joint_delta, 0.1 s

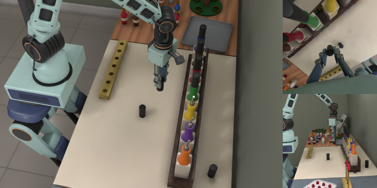R joints 23 18 34 117 -12 49 40, 437 49 964, 0 1 -100, -38 -93 -1, 25. Torso joints 340. Base. Camera 541 -785 1903, -13 62 -77, 98 21 0

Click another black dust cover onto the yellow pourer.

R520496495419515582453475
